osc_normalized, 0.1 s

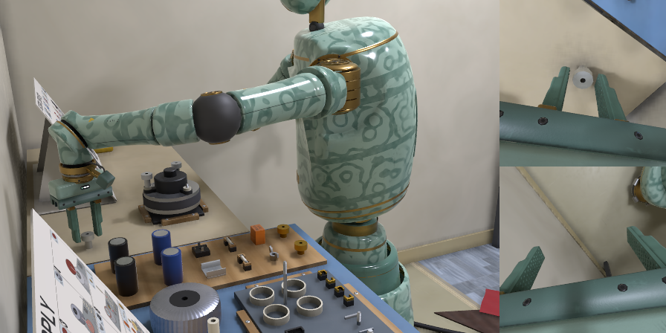R 34 -523 752, -2 -1 -100, 0 100 -1, 110. L 619 377 854, 0 0 -100, 77 64 0, 35. Base. Camera 267 1376 1328, 1 -95 -32, -100 0 -3

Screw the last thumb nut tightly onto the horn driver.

[0.000, 0.000, 0.000, 0.000, 0.000, 0.000, -1.00, 0.000, 0.000, 0.000, 0.000, 0.000, 0.000, 1.00, 0.000, 0.000, 0.000]
